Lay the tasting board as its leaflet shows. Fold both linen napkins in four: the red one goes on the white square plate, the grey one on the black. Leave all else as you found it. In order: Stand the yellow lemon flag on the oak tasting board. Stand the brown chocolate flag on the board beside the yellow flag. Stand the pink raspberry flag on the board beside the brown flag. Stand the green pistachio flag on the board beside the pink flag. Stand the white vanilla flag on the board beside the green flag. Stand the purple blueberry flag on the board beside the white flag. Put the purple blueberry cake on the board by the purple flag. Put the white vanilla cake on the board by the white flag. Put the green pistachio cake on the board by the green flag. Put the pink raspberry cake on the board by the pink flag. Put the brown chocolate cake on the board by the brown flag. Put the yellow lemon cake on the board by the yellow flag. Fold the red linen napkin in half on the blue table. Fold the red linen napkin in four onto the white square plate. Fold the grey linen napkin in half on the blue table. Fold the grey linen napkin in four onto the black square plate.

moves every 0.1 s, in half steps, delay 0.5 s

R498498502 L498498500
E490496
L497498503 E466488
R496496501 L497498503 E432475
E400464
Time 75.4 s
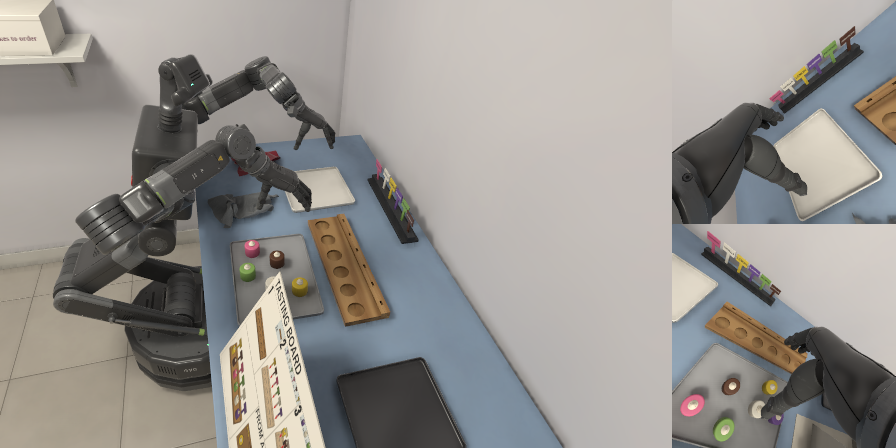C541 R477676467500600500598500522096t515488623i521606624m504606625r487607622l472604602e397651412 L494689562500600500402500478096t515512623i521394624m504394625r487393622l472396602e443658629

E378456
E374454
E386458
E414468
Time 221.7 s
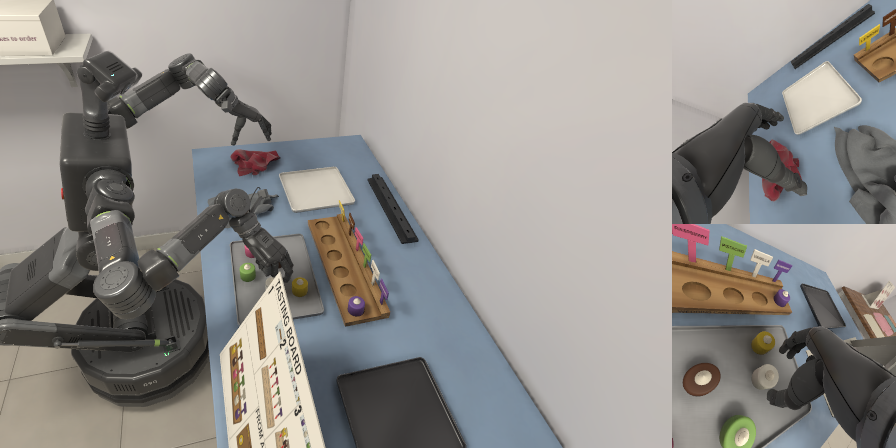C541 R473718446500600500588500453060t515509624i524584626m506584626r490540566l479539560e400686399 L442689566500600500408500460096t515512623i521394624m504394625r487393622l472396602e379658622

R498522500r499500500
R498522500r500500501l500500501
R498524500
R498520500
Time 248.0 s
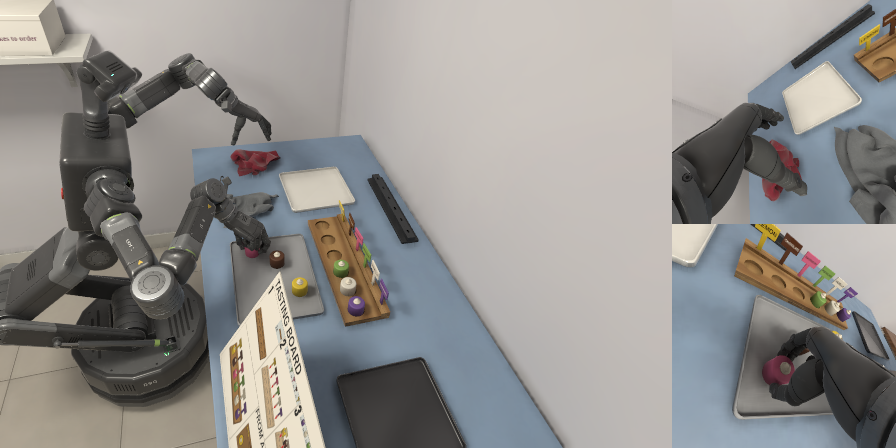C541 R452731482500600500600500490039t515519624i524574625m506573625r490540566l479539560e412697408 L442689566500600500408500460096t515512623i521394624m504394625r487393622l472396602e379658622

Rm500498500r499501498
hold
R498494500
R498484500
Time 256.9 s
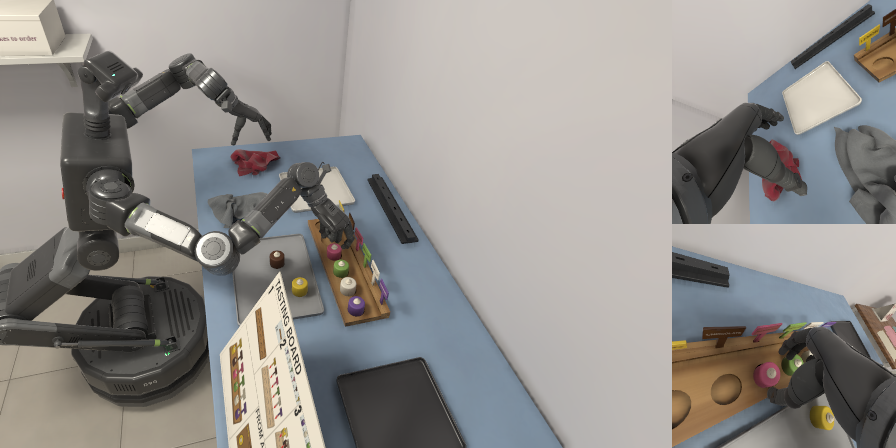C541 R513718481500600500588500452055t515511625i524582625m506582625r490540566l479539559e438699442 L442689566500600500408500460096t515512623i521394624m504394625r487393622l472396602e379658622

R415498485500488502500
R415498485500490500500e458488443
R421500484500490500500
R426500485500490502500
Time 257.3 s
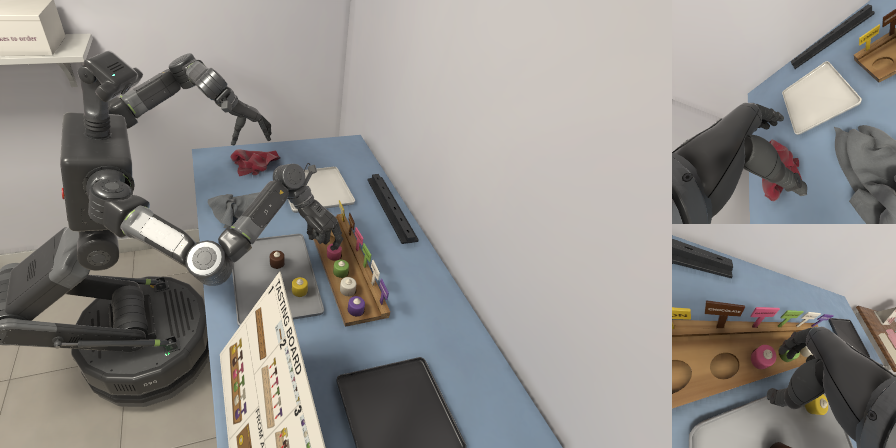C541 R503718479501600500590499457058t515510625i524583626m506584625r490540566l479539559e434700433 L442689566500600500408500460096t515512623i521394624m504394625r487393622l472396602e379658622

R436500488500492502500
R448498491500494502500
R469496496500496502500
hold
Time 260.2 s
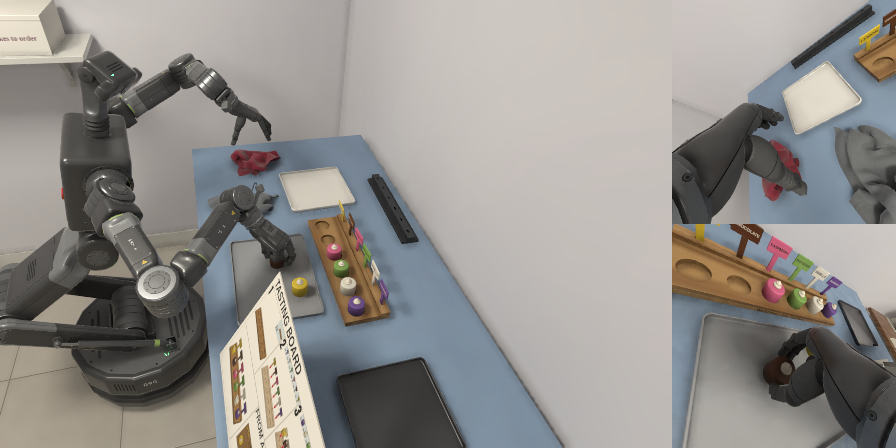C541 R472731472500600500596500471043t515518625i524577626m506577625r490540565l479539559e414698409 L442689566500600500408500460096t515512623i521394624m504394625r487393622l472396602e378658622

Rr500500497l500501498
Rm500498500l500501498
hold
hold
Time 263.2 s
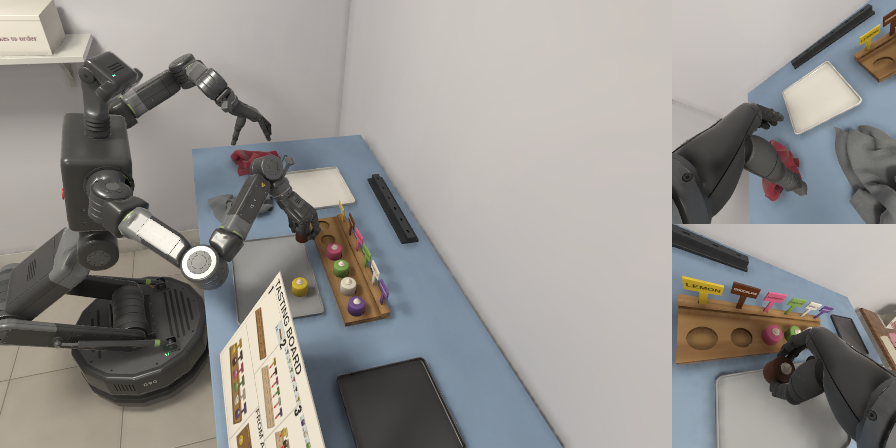C541 R491715486500600500592500461036t515521625i523572626m506573625r490540564l478539558e434700433 L442689566500600500408500460096t515512623i521394624m504394625r487393622l472396602e379658622

R511520511
R505530505r500501498
R505536507t500503500l500500499e498512500
R505534507i500498500r500500499
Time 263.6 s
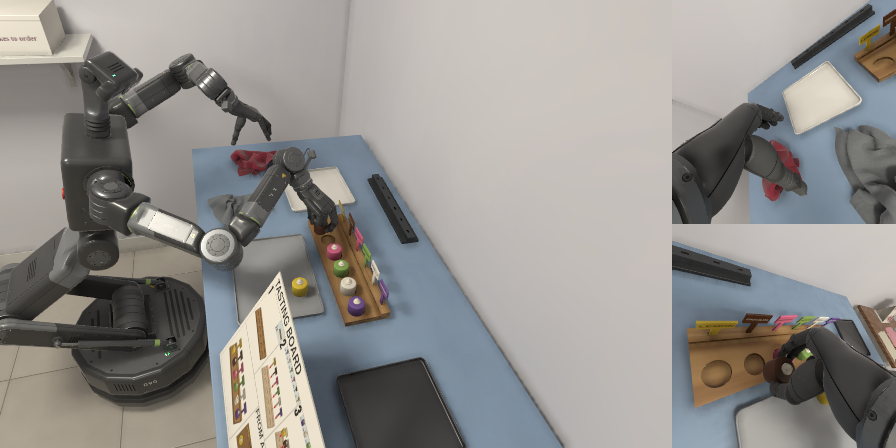C541 R504715495499600500589501454036t515521625i524572625m506573625r490540564l478539558e440699447 L442689566500600500408500460096t515512623i521394624m504394625r487393622l472396602e379658622

R505526505t500502500i500499500m500499500r500499500
R501514504r500499501l500500501
hold
Rr500500502l500499502
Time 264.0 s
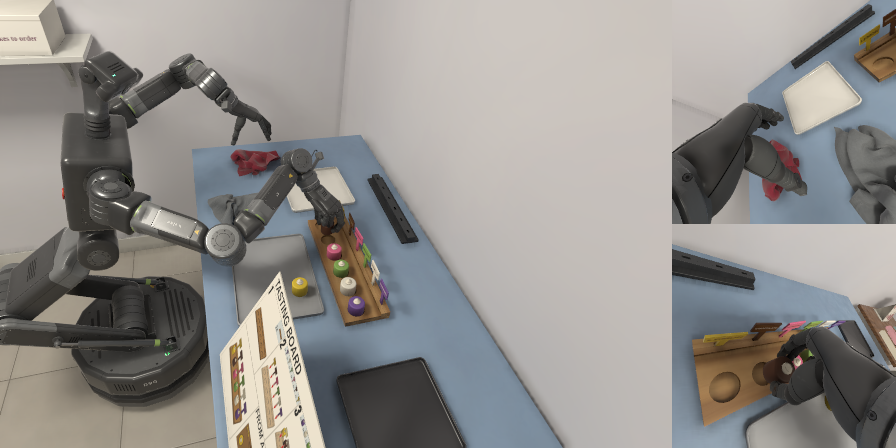C541 R508719497500600500588500453035t515522624i524572626m506572625r490541562l479540556e441700451 L442689566500600500408500460096t515512623i521394624m504394625r487393622l472396602e379658622

hold
Rt500501500
hold
R498498500
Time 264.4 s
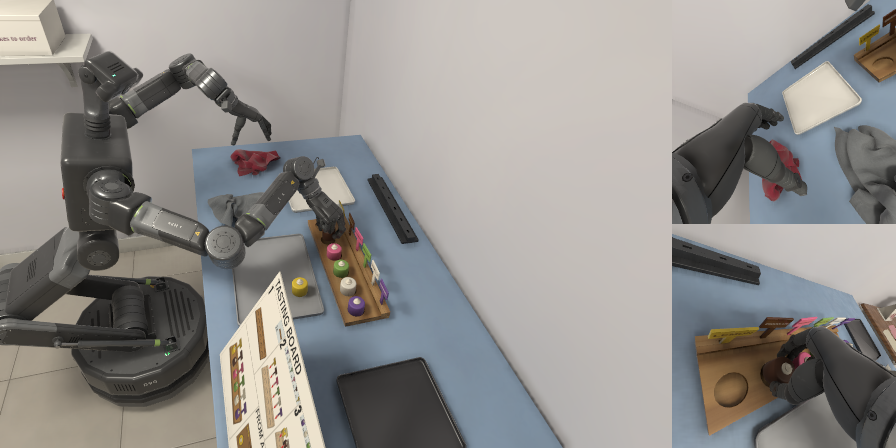C541 R509725499500600500588500453036t515521625i524572626m506573625r490541562l479540556e441702451 L442689566500600500408500460096t515512623i521394624m504394625r487393622l472396602e379658622

R498500498
R498504498
R496504501r500500501
R496504501m500500499l500500501
R498504500
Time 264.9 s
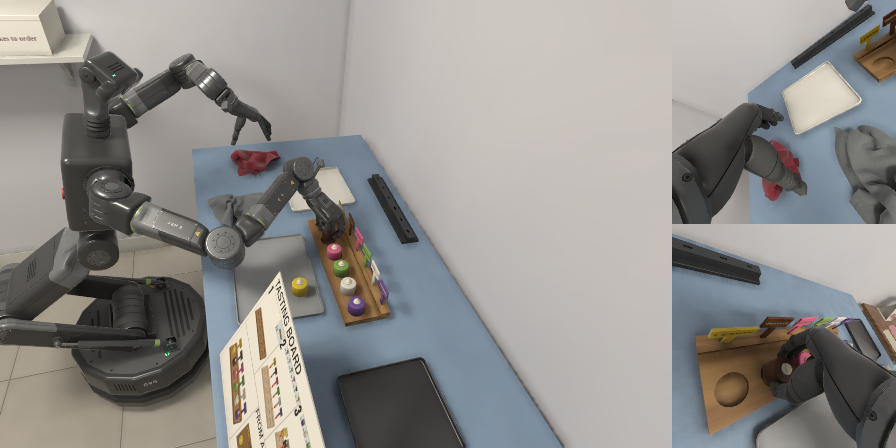C541 R509725499500600500588500453036t515521625i524572626m506572625r491540564l479539558e441702451 L442689566500600500408500460096t515512623i521394624m504394625r487393622l472396602e379658622

R498504500
R498504500
hold
hold
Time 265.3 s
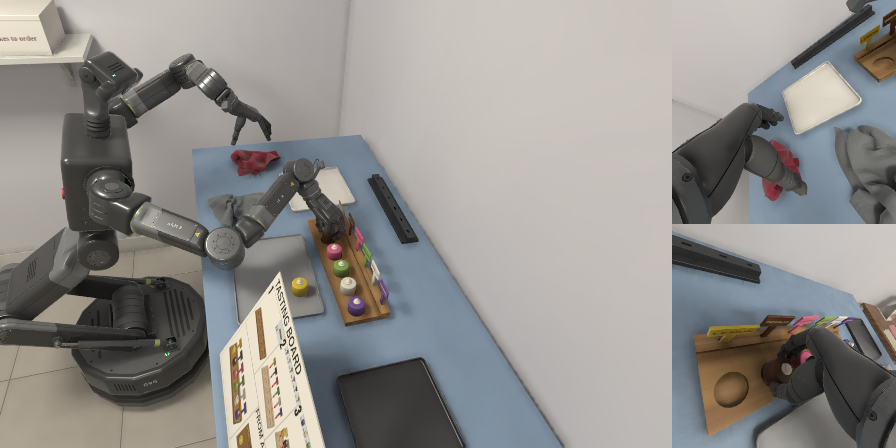C541 R509727498500600500588500453036t515521625i524572626m506572625r491540564l479539558e441703450 L442689566500600500408500460096t515512623i521394624m504394625r487393622l472396602e379658622

hold
hold
hold
R496496501
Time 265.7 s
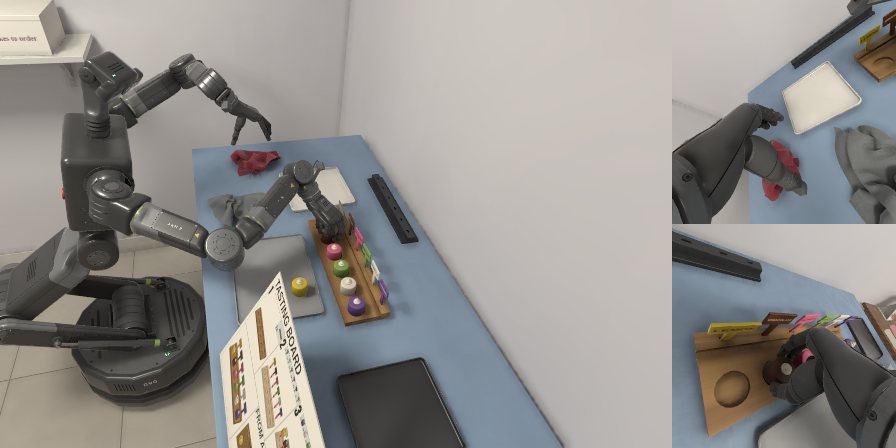C541 R509728498500600500588500453036t515521625i524572626m506573625r491540565l478539559e440704450 L442689566500600500408500460096t515512623i521394624m504394625r487393622l472396602e379658622

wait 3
Rt500501500i500499500
Rt500501500i500499500
Rt500499500i500501500m500501500
Rt500498500i500502500m500502500
Rt500497500i500503500m500503500
Rt500497500i500503500m500503500
Rt500492500i500508500m500508501
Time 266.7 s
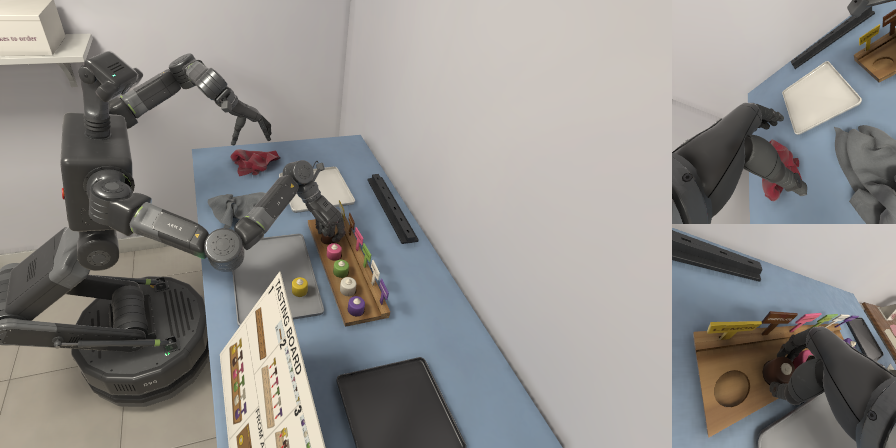C541 R509728498500600500588500453037t515521625i524572626m506573625r491540565l478539559e440704450 L442689566500600500408500460096t515512623i521394624m504394625r487393622l472396602e379658622

Rt500494500m500506501r500500501l500500501
Rm500503500
Ri500501500
R496486501
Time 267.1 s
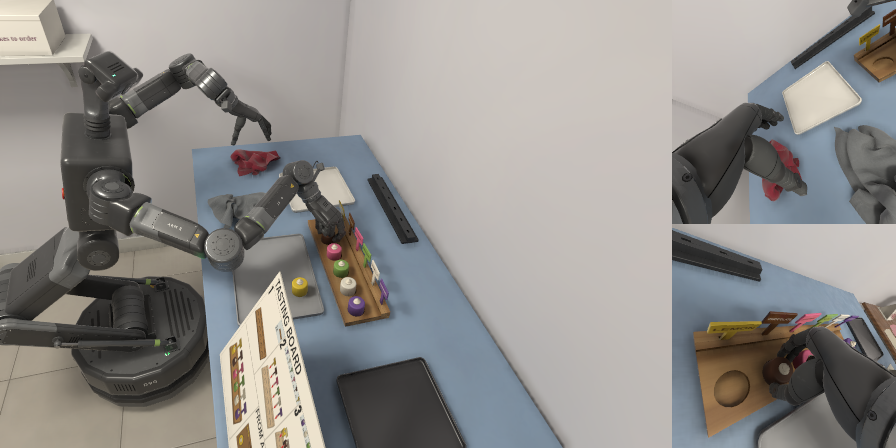C541 R509728498500600500588500453041t515519625i524574626m506575625r491540565l478539559e440704450 L442689566500600500408500460096t515512623i521394624m504394625r487393622l472396602e379658622

R496466501l501500500
R496450501
R494446501
R494456503
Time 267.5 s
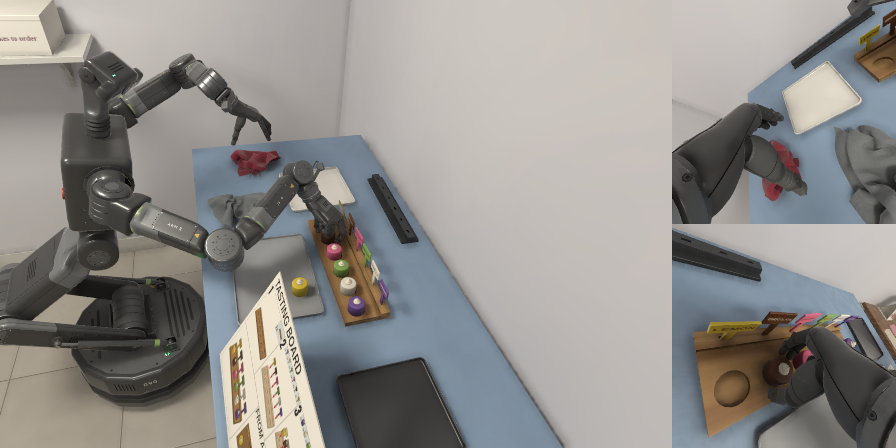C541 R509728498500600500588500453054t514512625i524582626m506581625r491540566l478539559e440704450 L442689566500600500408500460096t515512623i521394624m504394625r487393622l472396602e379658622

R496476502
hold
hold
hold
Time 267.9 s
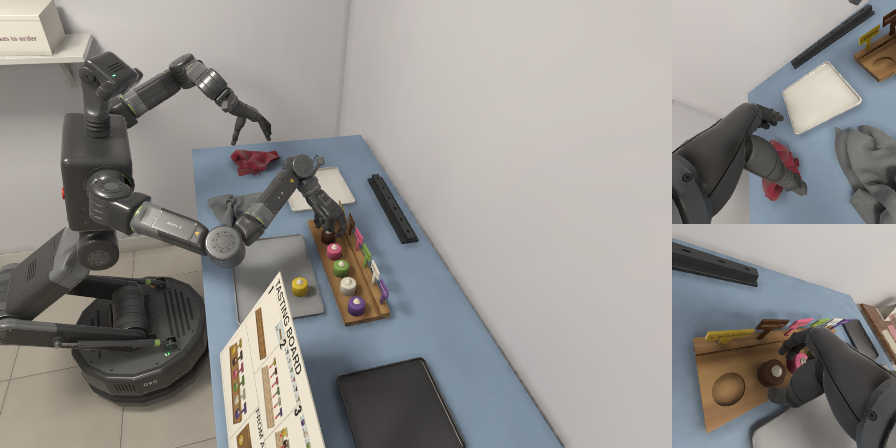C541 R509722498500600500588500453055t515512625i524582626m506581625r491540566l479539559e441702451 L442689566500600500408500460096t515512623i521394624m504394625r487393622l472396602e379658622

R490496481t500499499i500502499m500502500
R483496460
R478498440
R475498433
R470498425e469498429
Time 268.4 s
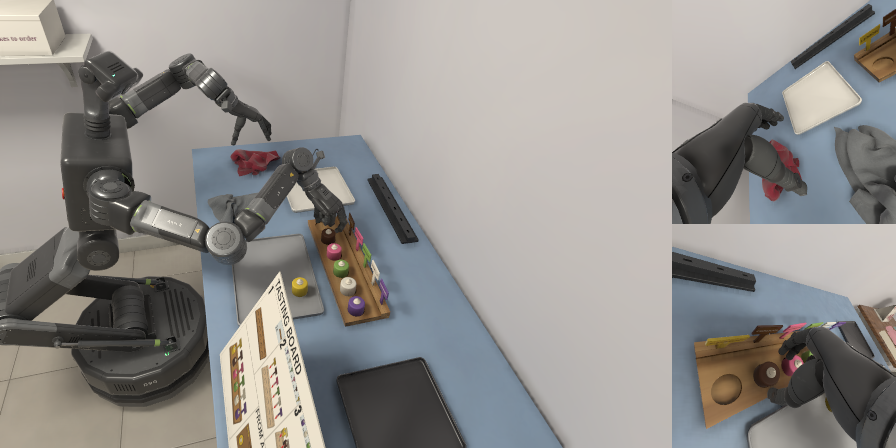C541 R509718498500600500588500453055t515512625i524582626m506581625r491540566l479539559e442699452 L442689566500600500408500460096t515512623i521394624m504394625r487393622l472396602e379658622

R467498419
R467498416
R469500415
R469498413
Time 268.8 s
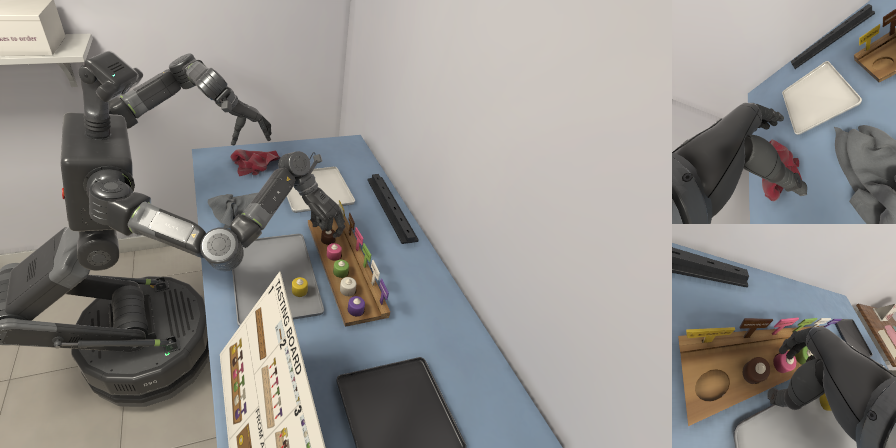C541 R506718491500600500588500453057t514511624i524583625m506583625r491540566l479539559e439700445 L442689566500600500408500460096t515512623i521394624m504394625r487393622l472396602e379658622

R469498417
R470498423
R473498431
R476498439
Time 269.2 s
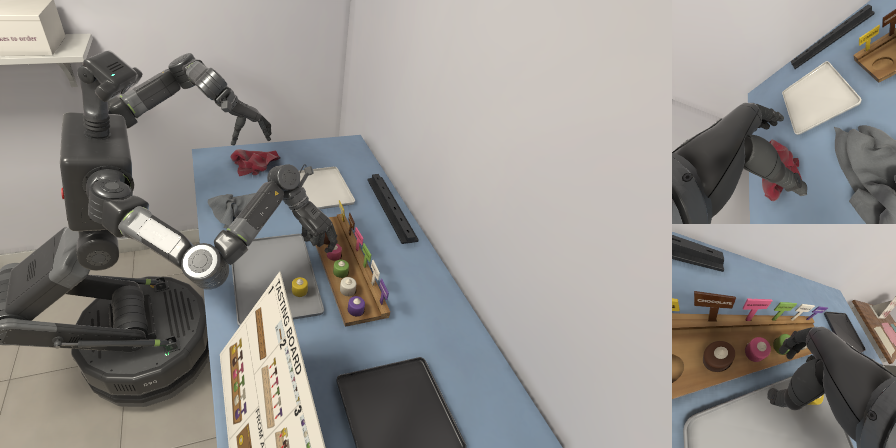C541 R500718475501600500588500453057t514511624i524584625m506583625r491540566l479539559e432700430 L442689566500600500408500460096t515512623i521394624m504394625r487393622l472396602e379658622

R479496450
R486496472
hold
R498498500
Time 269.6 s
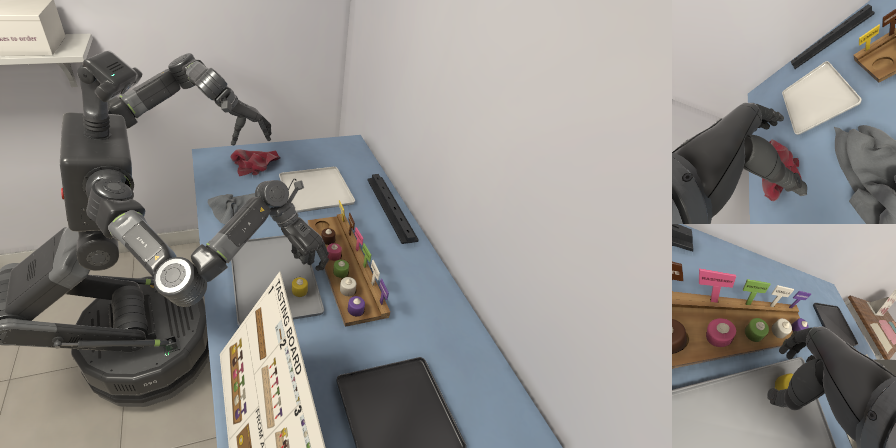C541 R495718457500600500588500453057t514511624i524584625m506583625r491540566l479539559e421698415 L442689566500600500408500460096t515512623i521394624m504394625r487393622l472396602e378658622

hold
hold
hold
R496514501
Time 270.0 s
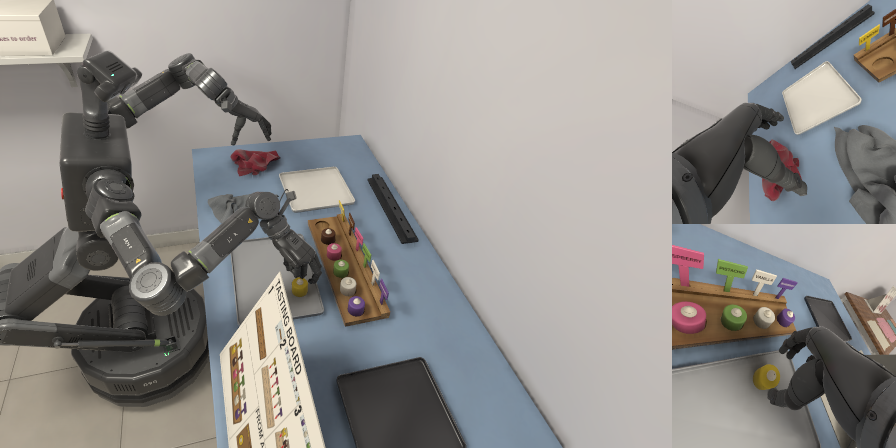C541 R491718447500600500588500453057t514511624i524584625m506583625r491540566l479539559e413694408 L442689566500600500408500460096t515512623i521394624m504394625r487393622l472396602e378658622

R496532501i500499500m500499500
R496534501
R496524501
R496522501
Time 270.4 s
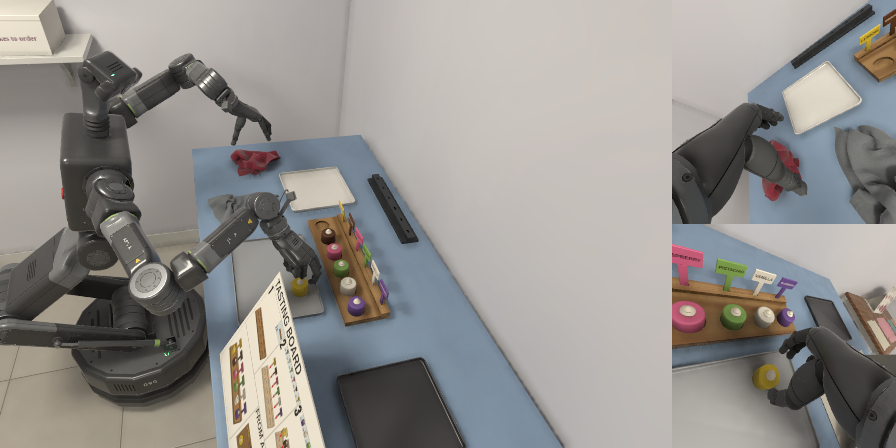C541 R491719447500600500588500453057t514511624i524584625m506583625r491540566l479539559e413694408 L442689566500600500408500460096t515512623i521394624m504394625r487393622l472396602e378658622

R498524500
R498522502
R498518502
R498510500
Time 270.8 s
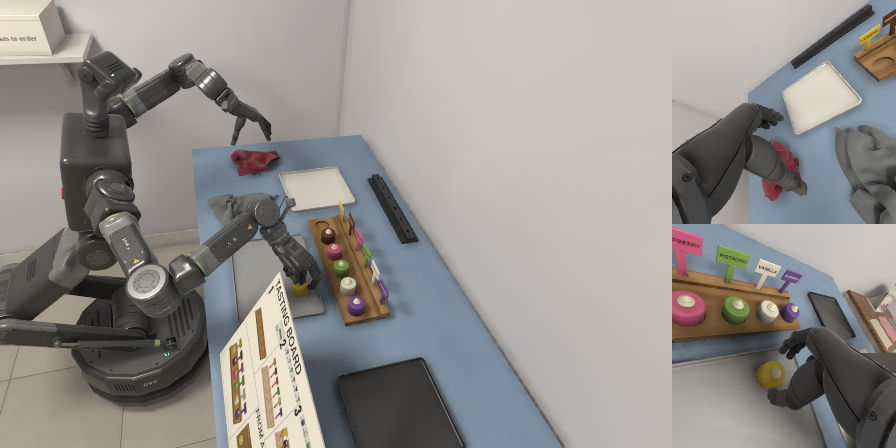C541 R491724447500600500588500453057t514511624i524583625m506582625r491540566l479539559e411694407 L442689566500600500408500460096t515512623i521394624m504394625r487393622l472396602e378658622

hold
hold
Rt501503500i500497500m500497500
Rt501509500i500491500m500492500
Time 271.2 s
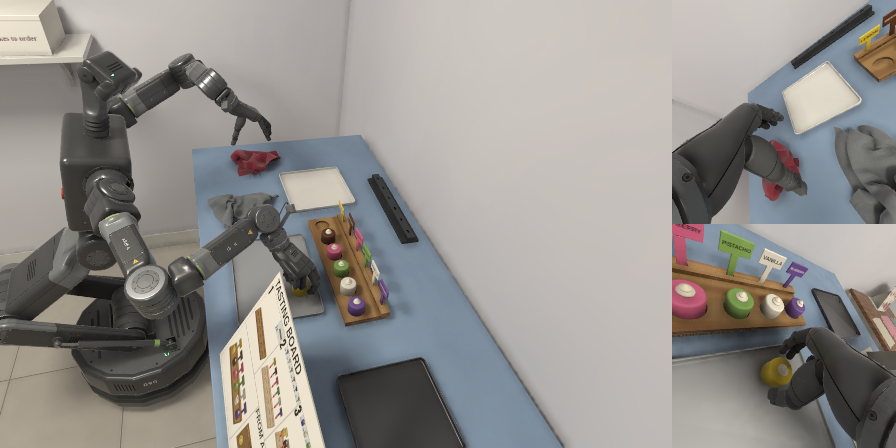C541 R491730447500600500588500453056t514511624i524583625m506582625r491540566l479539559e410695406 L442689566500600500408500460096t515512623i521394624m504394625r487393622l472396602e378658622

Rt500503500i500499500m500499500
Rt500504500i499498500m500499500r499500498l500500498
Rt500502500i500496500m500496500r499500500l500500501
Rt500504500i500495500m500495500r500500501l500500501
Rt500504500i500496500m500495500l500500501
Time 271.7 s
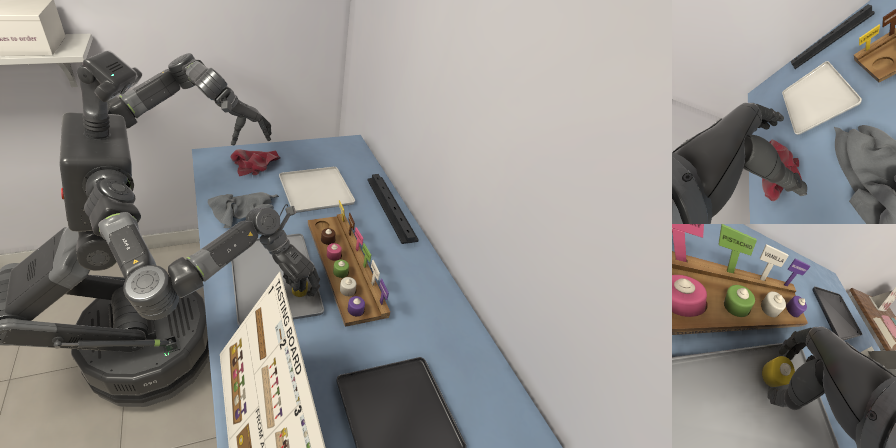C541 R491731447500600500588500453053t515512624i524581625m506580625r491540566l479539559e410695406 L442689566500600500408500460096t515512623i521394624m504394625r487393622l472396602e378658622

Rt500501500i500501500m500499500
Rt500503500i500499500m500499500r500500498l500500498
Rr500500497
Rt500504500i500498500m500498500r500500497l501500497
Ri500498500m500497499r500500497
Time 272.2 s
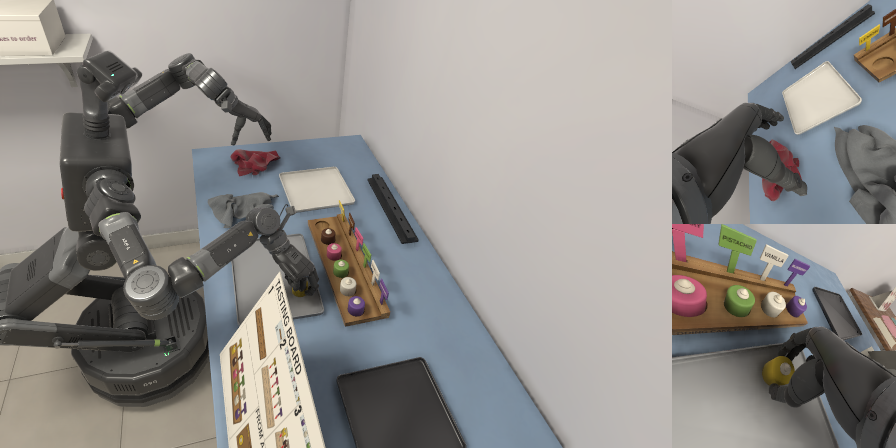C541 R491731447500600500588500453041t515518624i524574625m506574625r490540566l479539560e410695406 L442689566500600500408500460096t515512623i521394624m504394625r487393622l472396602e378658622

Rt500504499i500497500l500501498
Rr500501498
Rl500501499
hold
hold
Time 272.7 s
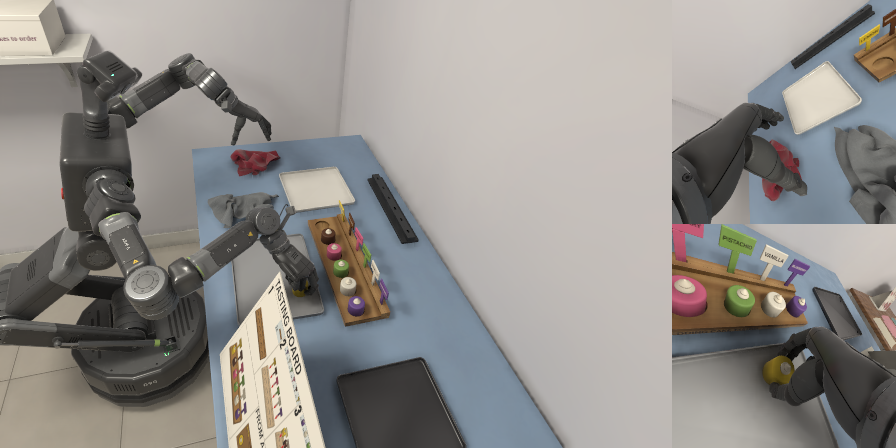C541 R491731447500600500588500453038t515520624i524573625m506573625r490540563l479539557e410695406 L442689566500600500408500460096t515512623i521394624m504394625r487393622l472396602e378658622

R496486502
R496472502
R498460500
R498456500
R498454500
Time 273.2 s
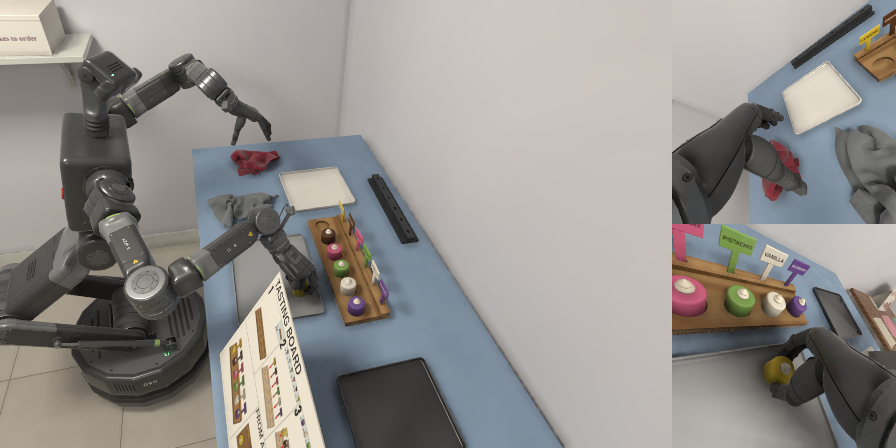C541 R491731447500600500588500453037t515521624i524573625m506572625r490541561l479540555e410695406 L442689566500600500408500460096t515512623i521394624m504394625r487393622l472396602e378658622

R498456502
R498460502
R496466501
R496478501
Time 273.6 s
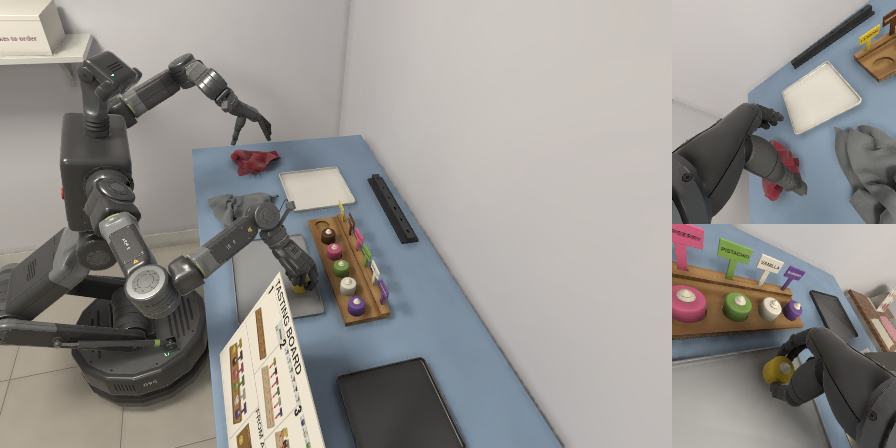C541 R491725447500600500588500453036t515521624i524572625m506572625r490541561l479540555e411695406 L442689566500600500408500460096t515512623i521394624m504394625r487393622l472396602e378658622

hold
hold
hold
R503496522e516500512
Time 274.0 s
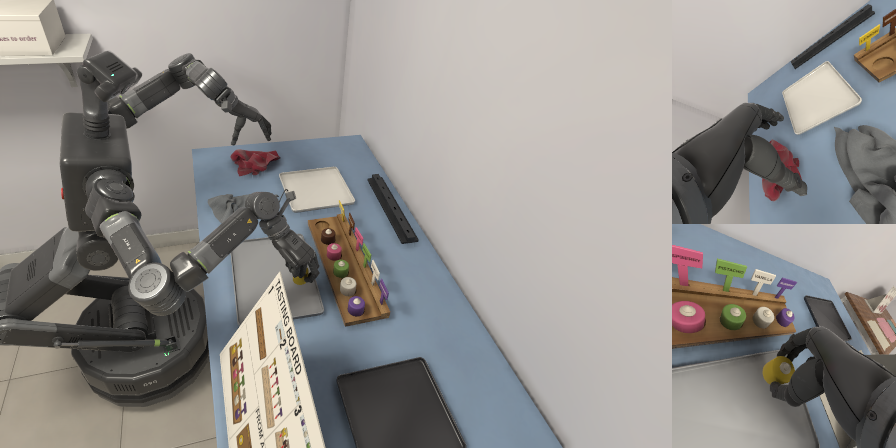C541 R491717447500600500588500453036t515521624i524572625m506572625r490541561l479540555e413694408 L442689566500600500408500460096t515512623i521394624m504394625r487393622l472396602e378658622

R506496544
R510494563
R511496573
R515496583
R515496587
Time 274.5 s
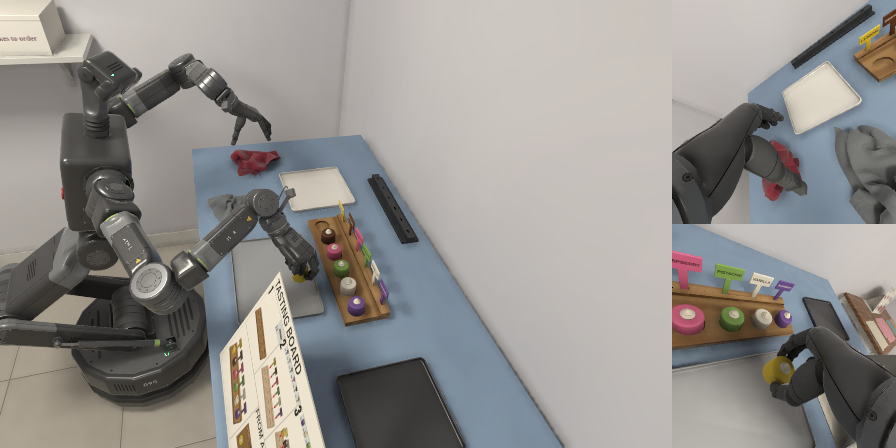C541 R490716447500600500588500453036t515521624i524572625m506572625r490541561l479540555e413694408 L442689566500600500408500460096t515512623i521394624m504394625r487393622l472396602e378658622

R516496591
R516494595
R517494599
R516496597
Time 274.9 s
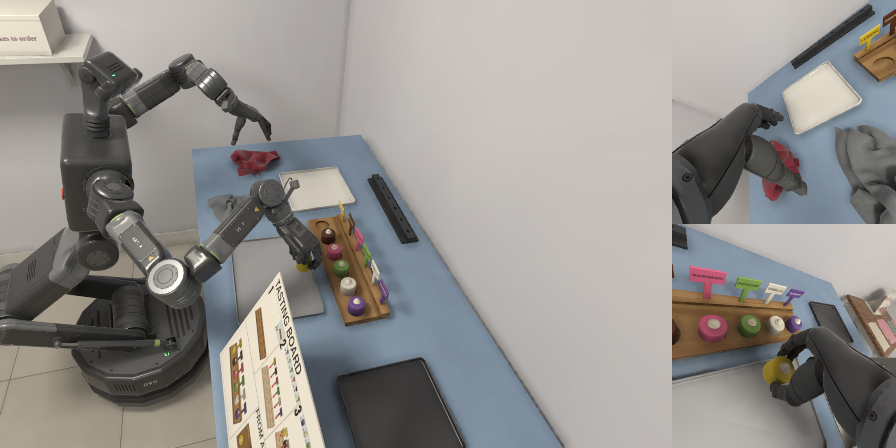C541 R493716458500600500588500453036t515521624i524572625m506572625r490541561l479540555e421697415 L442689566500600500408500460096t515512623i521394624m504394625r487393622l472396602e379658622

R516496593
R513496589e530492577
R513494583t501503500m500499500e525488571
R512494575
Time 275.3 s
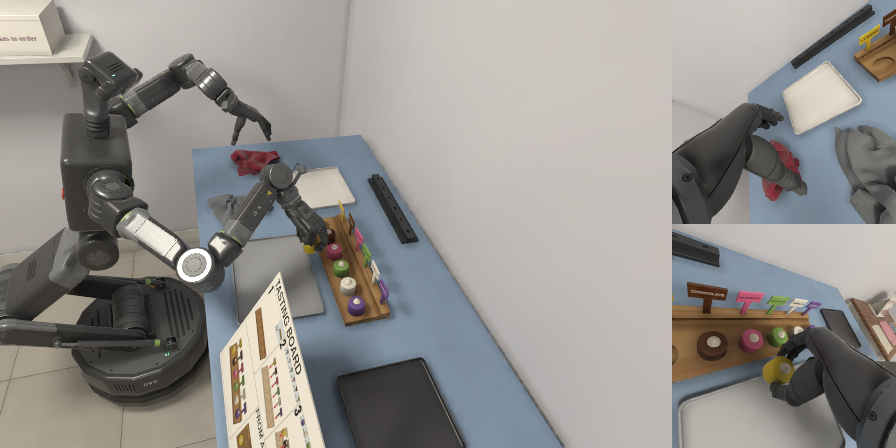C541 R497715477500600500588500453036t515521624i524572625m506572625r490541561l479540555e432700430 L442689566500600500408500460096t515512623i521394624m504394625r487393622l472396602e379658622

R511496567
R509498555
R505510536
R501520520t501503500i499497500m500498500
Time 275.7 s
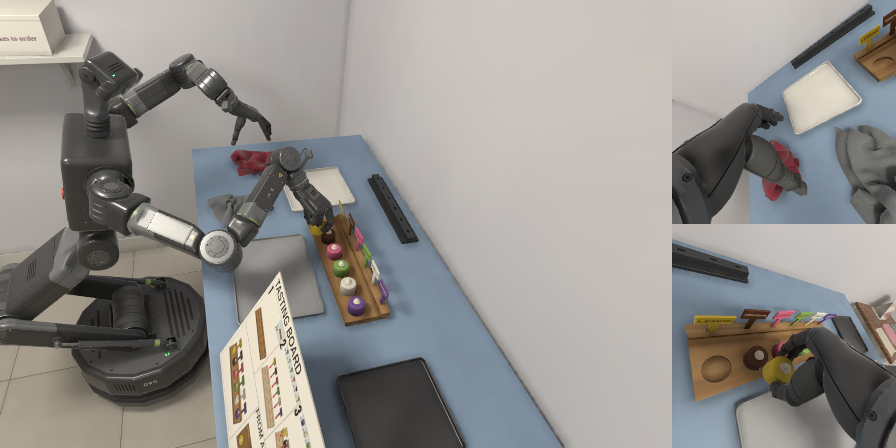C541 R500715496500600500588500453036t515521624i524572625m506572625r490541561l479540555e440700447 L442689566500600500408500460096t515512623i521394624m504394625r487393622l472396602e379658622

R500530514
R500536516
R500534516
R500528512t499503499i500498499
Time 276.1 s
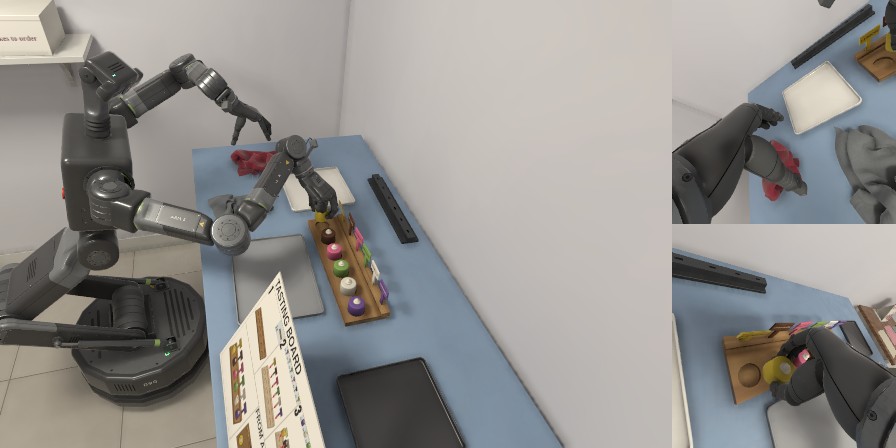C541 R503715510500600500588500453036t516521624i524572625m506572625r490541561l479540555e443698460 L442689566500600500408500460096t515512623i521394624m504394625r487393622l472396602e379658622

R499516506i500499499r500500501
Rt499502500i500499500l500499501
Rt500504500
Ri500498500
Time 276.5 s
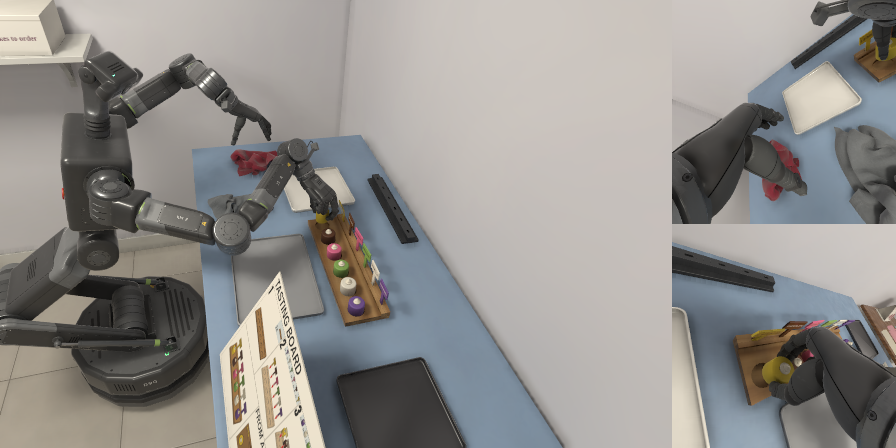C541 R504721514500600500588500453035t516521624i523572626m506571625r490541561l479540555e443701462 L442689566500600500408500460096t515512623i521394624m504394625r487393622l472396602e379658622

Rm500498500
R498498500t500503500
R498502498t500502500m500499500
R498504498i500499500r500500501
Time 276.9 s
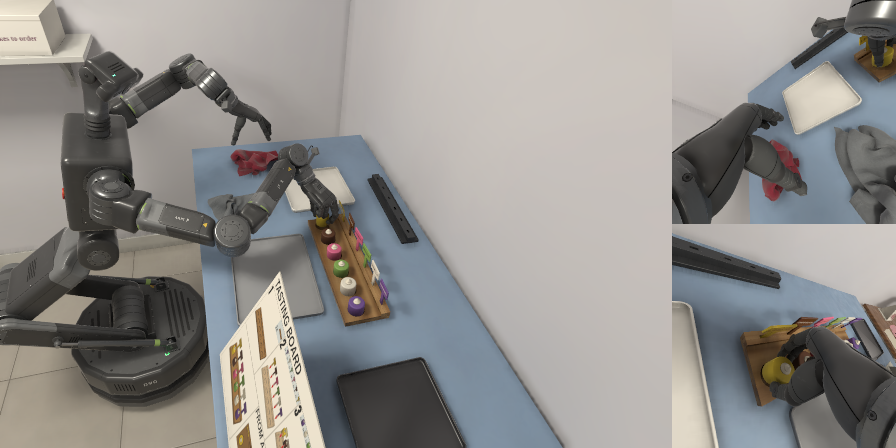C541 R504725515500600500588500453035t515521624i524572625m506571625r490541561l479540555e443703463 L442689566500600500408500460096t515512623i521394624m504394625r487393622l472396602e379658622

R498504500l501500501
R498504500r500499502
R496504501t500502500l500500501
R496504501l500500501
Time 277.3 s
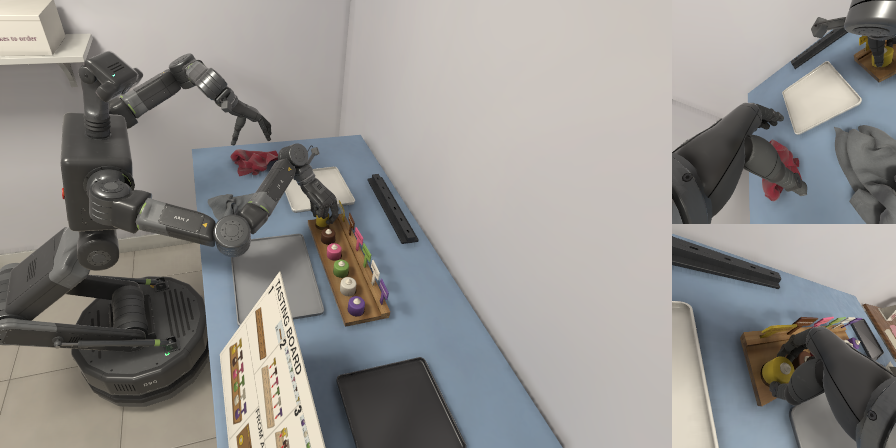C541 R504725515500600500588500453035t515521625i524571625m506571625r490541562l478539556e443703463 L442689566500600500408500460096t515512623i521394624m504394625r487393622l472396602e379658622

R498502500
R498500500
hold
hold
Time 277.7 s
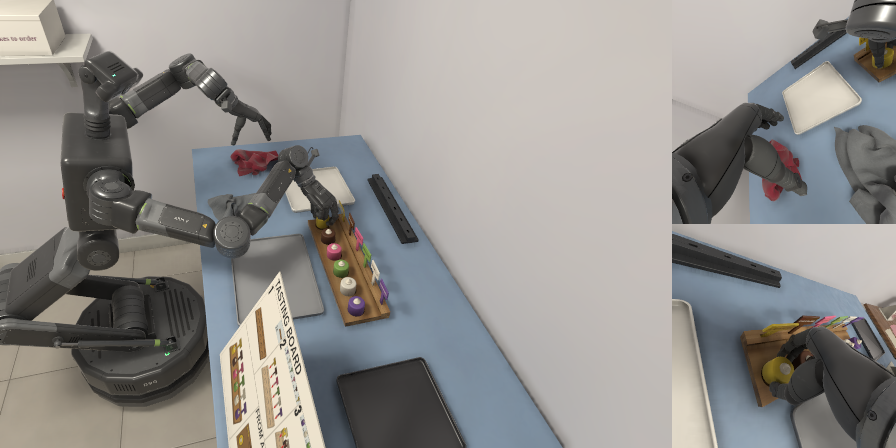C541 R505727515500600500588500453035t515521625i524572626m506571626r491541563l479539557e443704463 L442689566500600500408500460096t515512623i521394624m504394625r487393622l472396602e379658622

Rt500501500
Ri500499500
Rt500499500i500501500m500501500
Rt500499500i500502500m500502500
